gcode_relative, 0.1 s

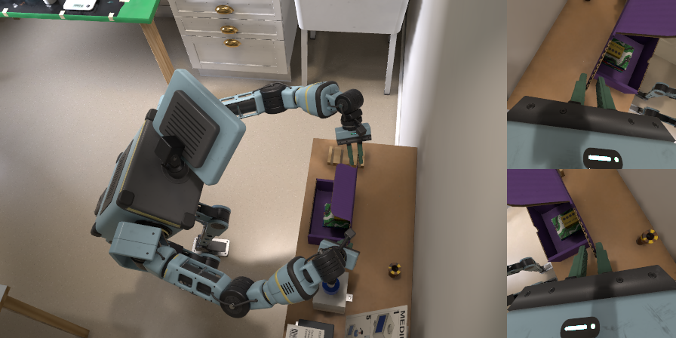R 704 -128 167, 19 59 -78, 96 -27 3, 17. L 708 177 163, 20 -58 -79, -96 -26 -5, 19. Base. Camera 703 -642 1615, -20 45 -87, 97 19 -13

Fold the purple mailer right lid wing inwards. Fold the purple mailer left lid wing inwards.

T1 G91 G1 X-3.0 Y0.6 Z0.7 A0.0 B0.3 C-1.7 S0.0
T2 G91 G1 X-4.5 Y-1.6 Z-0.1 A-0.1 B0.5 C1.9 S0.6
